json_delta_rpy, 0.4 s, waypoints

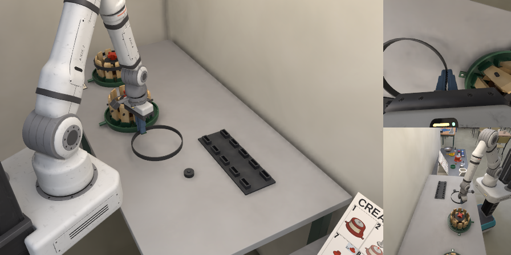R 429 92 65, 1 0 -100, 13 99 0, 3. Base. Camera -313 -759 896, 62 51 -60, 62 -78 -2

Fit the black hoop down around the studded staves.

{"arm": {"position": {"x": 12.9, "y": 58.8, "z": 75.6}, "rotation": {"roll": -0.3, "pitch": 0.3, "yaw": 9.4}, "grip": 0.00}, "base": {"forward": 0.3, "left": 0.0, "turn_left": 0.0}}
